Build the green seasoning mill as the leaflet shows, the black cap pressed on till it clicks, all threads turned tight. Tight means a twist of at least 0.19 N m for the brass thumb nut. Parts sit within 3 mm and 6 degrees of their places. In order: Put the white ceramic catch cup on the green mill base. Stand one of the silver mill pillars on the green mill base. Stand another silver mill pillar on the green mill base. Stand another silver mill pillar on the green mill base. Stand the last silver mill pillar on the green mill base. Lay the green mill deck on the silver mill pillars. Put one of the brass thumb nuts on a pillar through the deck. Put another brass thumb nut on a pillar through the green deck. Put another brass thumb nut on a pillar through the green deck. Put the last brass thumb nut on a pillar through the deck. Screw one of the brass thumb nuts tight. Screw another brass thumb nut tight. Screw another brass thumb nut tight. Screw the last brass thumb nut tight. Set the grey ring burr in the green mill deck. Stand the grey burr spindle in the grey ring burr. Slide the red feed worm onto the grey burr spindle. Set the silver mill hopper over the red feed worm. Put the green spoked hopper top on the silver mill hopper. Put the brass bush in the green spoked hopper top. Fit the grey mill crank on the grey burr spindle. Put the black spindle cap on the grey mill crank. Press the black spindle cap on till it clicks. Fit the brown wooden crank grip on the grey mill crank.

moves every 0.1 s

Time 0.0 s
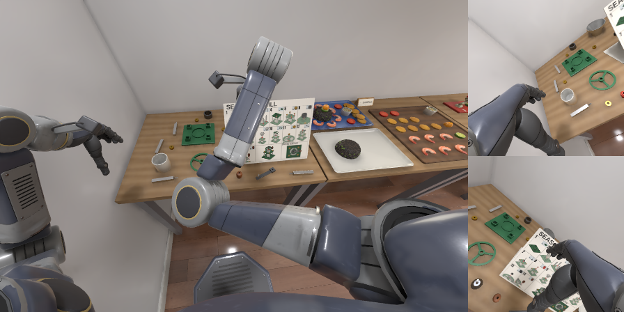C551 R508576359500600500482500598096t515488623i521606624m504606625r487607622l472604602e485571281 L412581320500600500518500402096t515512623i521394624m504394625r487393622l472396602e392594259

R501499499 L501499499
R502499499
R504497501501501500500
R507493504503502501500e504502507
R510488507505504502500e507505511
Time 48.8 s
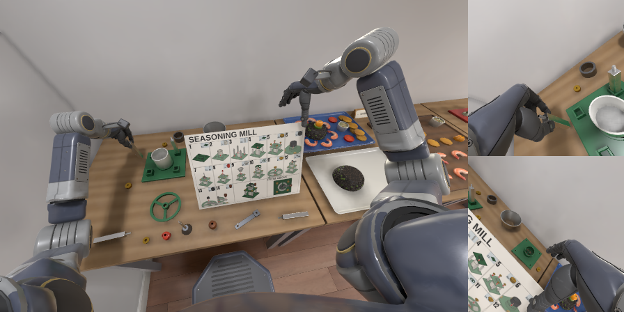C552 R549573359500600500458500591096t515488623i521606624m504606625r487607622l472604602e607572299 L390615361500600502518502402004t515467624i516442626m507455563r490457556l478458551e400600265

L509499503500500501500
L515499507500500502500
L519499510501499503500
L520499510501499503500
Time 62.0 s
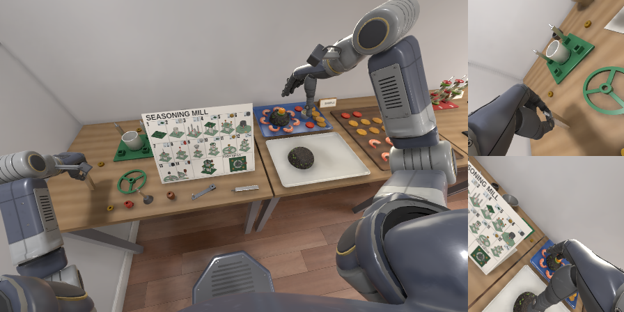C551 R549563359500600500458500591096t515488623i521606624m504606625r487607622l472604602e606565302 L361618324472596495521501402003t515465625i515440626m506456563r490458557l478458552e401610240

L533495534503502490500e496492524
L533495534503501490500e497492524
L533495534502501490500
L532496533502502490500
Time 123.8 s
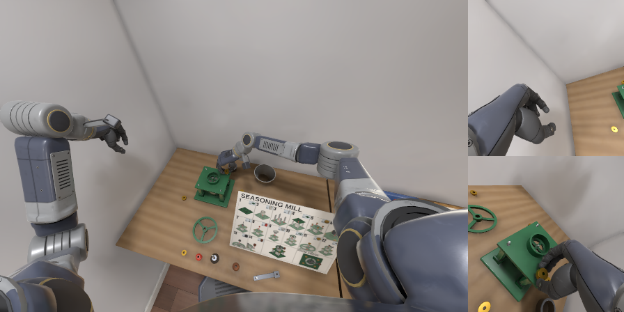C552 R490661357500600500400500498018t515529624i524562625m506562625r490543556l478542551e574582317 L406593338498600501516501401012t515472624i515434626m506457574r490460566l479461560e399600262

R502504499
R501505499
R500504499
R501503499
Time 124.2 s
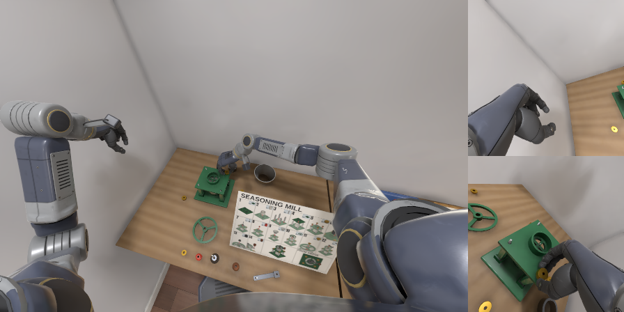C552 R491663357500600500400500498018t515529624i524562625m506562625r490543556l478542551e573584316 L406593338498600501516501401012t515472624i515434626m506457574r490460566l479461560e399600262

R501501499
Rt502510497i498495498
hold
hold
hold
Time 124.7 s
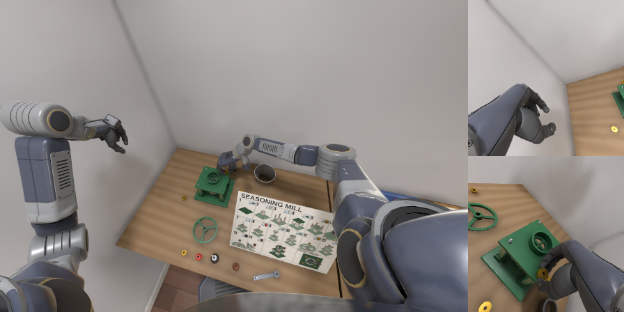C551 R491663357500600500400500498018t515529624i523562625m506562625r490543556l478542551e573584316 L406593338498600501516501401012t515472624i515434626m506457574r490460566l479461560e399600262

hold
Lt500504501i500494501m500500504
Lt500516502i500481502m499496521
Lt500530501i505469500m498473543
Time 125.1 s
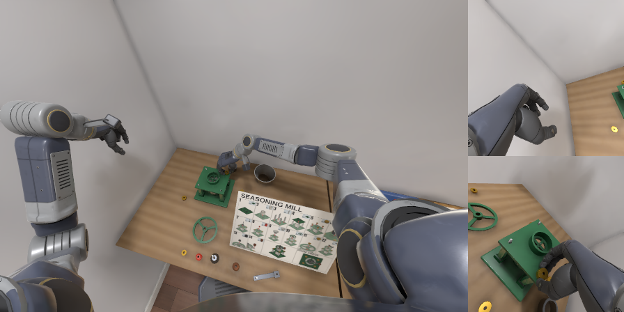C551 R491663357500600500400500498018t515529624i523562625m506562625r490543556l478542551e573584316 L406593338498600501516501401027t515481626i515422628m506456587r490460566l479461560e399600262

Lt500534498i506468498m499448546
Lt500526497i504479497m501442529
Li505489498m502464508
Lm502482500
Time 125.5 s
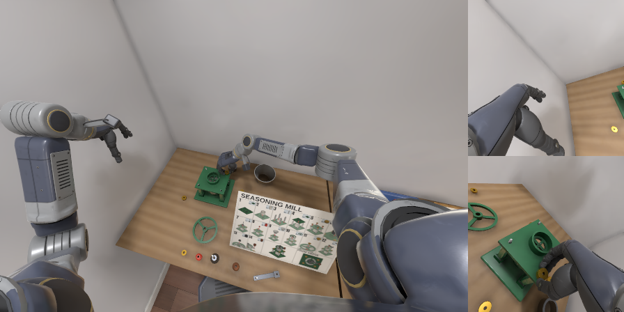C551 R491663357500600500400500498018t515529624i523562625m506562625r490543556l478542551e573584316 L406593338498600501516501401096t515511623i522395625m506399625r490460566l479461560e399600262

hold
Lm500496500
Rt500509498i500495499m500496499 Lt500496501i501502500m500501499
Rt500504499i500498499m500498499 L502504499t500485502i500510501m500510500
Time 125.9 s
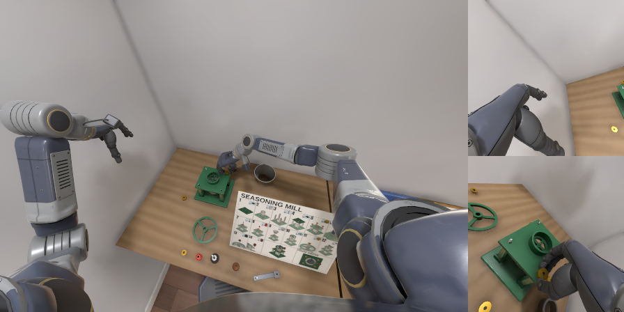C551 R491663357500600500400500498018t515529624i523562625m506562625r490543556l478542551e573584316 L406593338498600501516501401096t515511623i523397625m506394625r490460566l479461560e399600262

Rt500499500i500501500m500501500 L504510498500499500500t500483501i500511500m500512500
Rt500498500i499502500m500502500 L507520498500497500500m500513500
Rt500497500i499503500m500503500 L510531498500495500500t500490500i500507499m500512500
R501498499t500496500i500504500m500504500 L513541497500494500500t500486500i500511500m500512500
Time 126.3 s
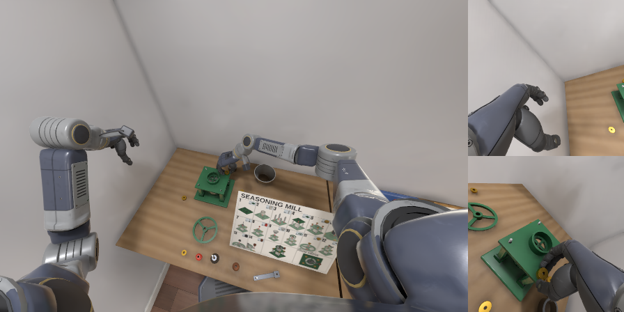C552 R491663357500600500400500498023t515526624i523565625m506564625r490543556l478542551e573584316 L409604338498600501521501402067t515493624i523410625m506411625r490460566l479461560e403606258

R501496499i500505500m500506500r500498502l500499501 L515547497500493500500t500485500i500512500m500512500
R503492498500502500500i501504500r500498506l501498505 L516550497500493500500i500511500m500512500
R507488498500505500500i501503500r500500505l500499504 L516551497500493500500t500498500i500510500m500510500e529522476
R514488500500510500500r500499503l501498504 L516551497500493500500t500498500i500505500m500505500e529519477
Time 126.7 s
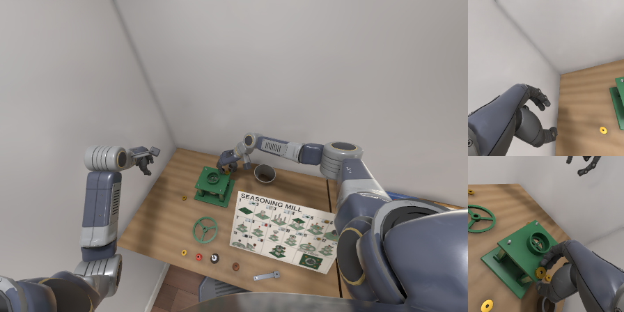C552 R493660357500600500400500504031t515524624i524570625m506570625r490541561l478540555e576582316 L416627337499600500531501405041t515481624i523425626m506425625r490460566l479461560e416618248

R523491501500516500500r500500502l501498503 L516551498500493500500t500501500i500501500m500501500e530517479
R531495501500523500500r500500502l501499503 L516550498500493500500t500495499i500502499m500502499r500500499l500500499e530514480
R537499501500528500500r500500502 L515550497500493500500t501500500i500501500m500501500r500500501l500501500e529511481
R539502502500530500500r500500502 L515550497500493500500t500495499i500504499m500503499r500500499l500500499e526508484
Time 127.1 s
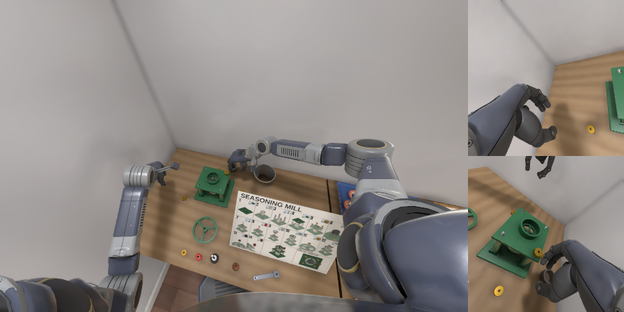C551 R507659359501600500408501539032t515523624i524570625m506570625r490541563l479539558e589575313 L422649336499600500541500409037t515479624i523427625m506427625r490460566l479461559e430624239

R538502502500530500500r500500502l500500502e523483490 L514549497501493500500t500501500i500499500m500499500r500500501l500500501e522506487
R537502501500530500500r500500502e524501481 L514549498501493500500i501500500m500500501
R537502501500531500500 L514550498500492500500m500499501
R536502502500529500500r500499501 L514547497500493500500
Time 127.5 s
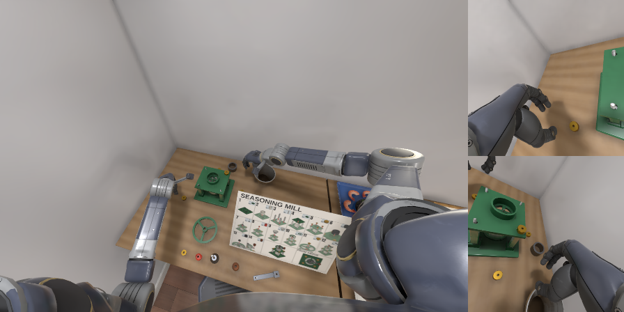C551 R523660360500600500434500576032t515523624i524570625m506570625r490541565l479539560e600575304 L428671336499600499551500414037t515479624i524427625m506427626r490460566l479461560e438626235

R533502503500526500500 L512542497501494499500
R526501503501520500500 L509532498501495499500l500500499
R516500501501514500500 L505521498500497500500
R508500500500508499500 L502511499
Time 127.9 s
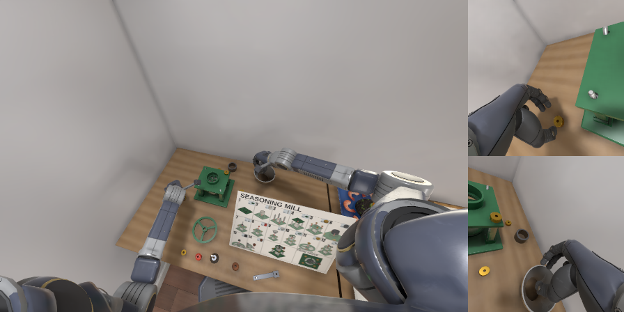C551 R533660362500600500457499590032t515523624i524570625m506570625r490540566l479539560e605584293 L432684336500600500556500417037t515479624i524427625m506427626r490460566l479461559e439626235

hold
hold
hold
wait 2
L499500499
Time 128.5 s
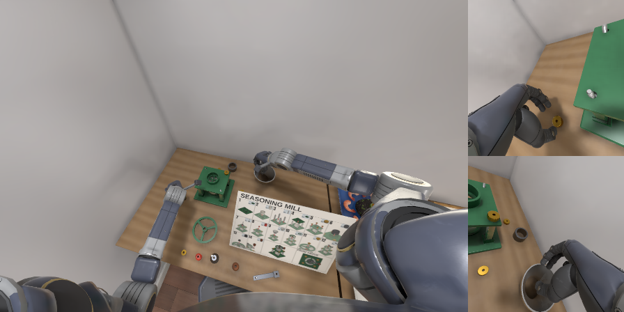C551 R533660362501600500458500591032t515523624i524570625m506570625r490540566l479539560e605585293 L432684336500600500556500417037t515479624i524427625m506427626r490460566l479461559e439626235

R498499498 L497500499
hold
hold
hold
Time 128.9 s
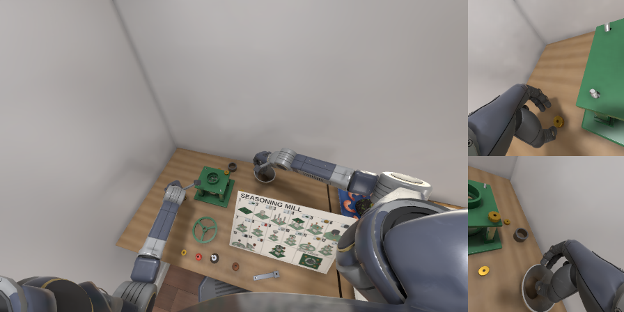C551 R533660362501600500458500591032t515523624i524570625m506570625r490540566l479539560e605585293 L431685336500600500556500417037t515479624i524427625m506427626r490460566l479461559e439626235

L500502499
R500500499 L501506499
L501512498500499500500
L500516498
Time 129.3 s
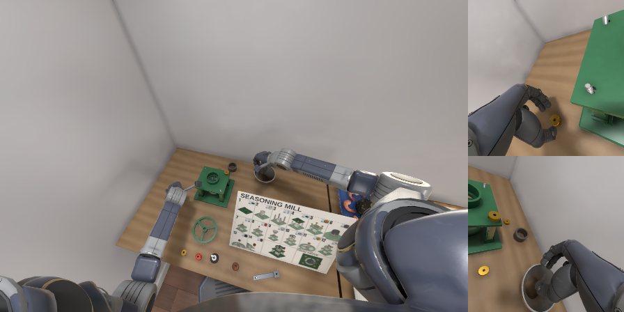C551 R533661362501600500458500591032t515523624i524570625m506570625r490540566l479539560e605585293 L432689336500600500557500418037t515479624i524427625m506427626r490460566l479461559e438626235

L500517499501500500500
L500515499
L500510498
L500505499
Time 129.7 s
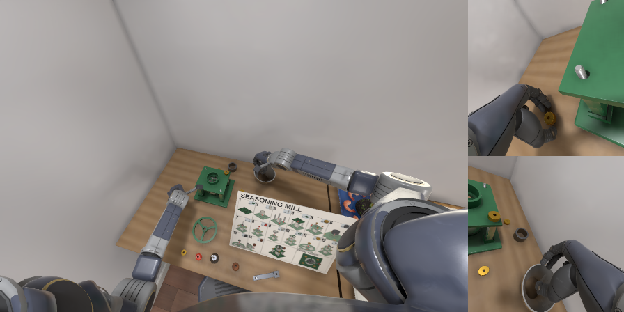C551 R533661362501600500458500591032t515523624i524570625m506570625r490540566l479539560e605585293 L432694336500600500557500418037t515479624i524427625m506427626r490460566l479461559e438626236

hold
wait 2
Lt500496500i499504500m500506499
hold
Li500504500m500505500
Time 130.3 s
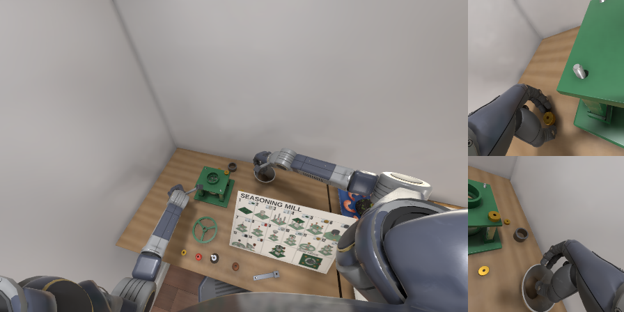C551 R533661362501600500458500591032t515523624i524570625m506570625r490540566l479539560e605585293 L432695336500600501557500418031t515477624i524430625m506431625r490460566l479461559e438626237

Lt500497500i500504500m500504500
Lt500497500i500504500m500504500
Li500504500m500505500
Lt500497500i500504500m500504500
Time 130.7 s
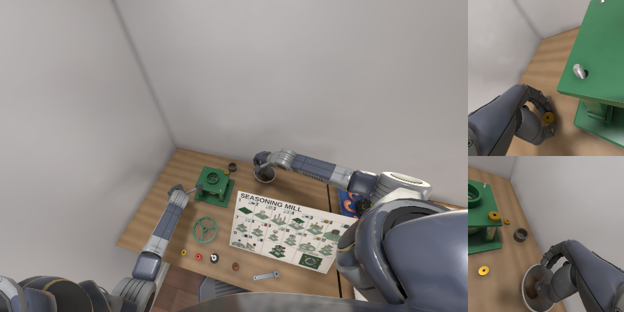C551 R533661362501600500458500591032t515523624i524570625m506570625r490540566l479539560e605585293 L432694336500600501557500418023t515473624i524434625m506436625r490460566l479461559e438626237

Lt500497500i500504500m500505500
Lt500501500i500504500m500499500
Li500504500
Li500504500
